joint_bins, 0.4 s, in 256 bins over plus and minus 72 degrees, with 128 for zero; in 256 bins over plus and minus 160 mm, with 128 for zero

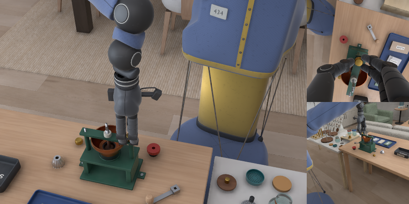R joints 121 31 -112 108 -76 23 145, 725 -123 184, 0 0 -100, 94 35 0, 17, tips 0 -21 177, 15 19 178, -15 19 178. Torso joints 526. Camera 1332 227 925, -68 -31 -67, -41 91 0

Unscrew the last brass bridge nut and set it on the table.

131 127 124 128 132 130 79 0 128 137 124 128 124 126 128 124 126 128
